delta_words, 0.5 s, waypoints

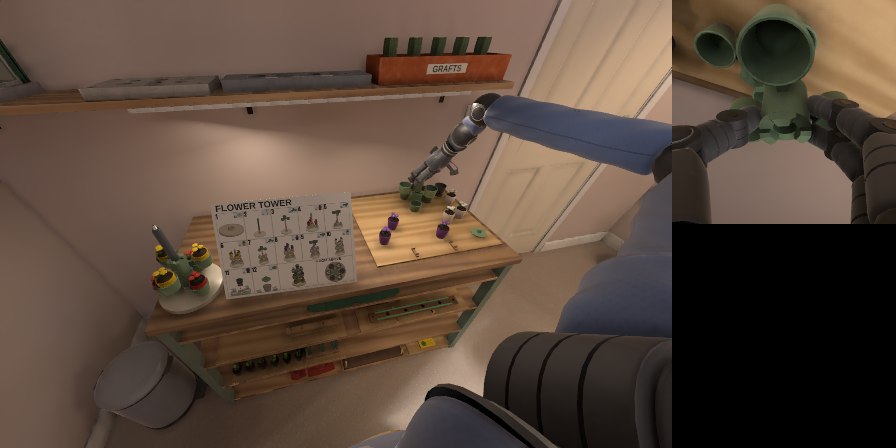R 364 492 898, -26 88 40, -83 0 -56, 40, tips 0 -32 176, 15 30 178, -15 31 177. Base. Head -25 39. Camera 648, 0 64 77, 100 0 0

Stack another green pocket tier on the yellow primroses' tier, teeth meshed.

R left 102 up 53 near 163 tipnear 4 ccw 3 close 15t500507498i500493498m500496499 B500500500 E501500
